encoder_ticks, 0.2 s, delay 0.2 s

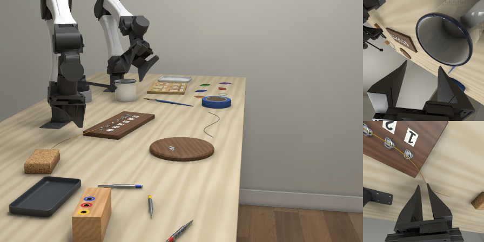R joints -59 -8 128 61 95 88, 197 -472 46, -9 -3 -100, 54 -84 -3, 18. L joints 48 -29 144 13 76 30, 215 37 109, 33 -73 -60, 52 67 -52, 75. Camera 753 -1812 432, -18 95 -26, 98 19 1
1380,1958,3509,2740,3134,3052,18,2589,1723,3691,2193,2909,2389,75

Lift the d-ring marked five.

1476,1948,3483,2772,3182,2917,25,2589,1723,3691,2193,2909,2389,75
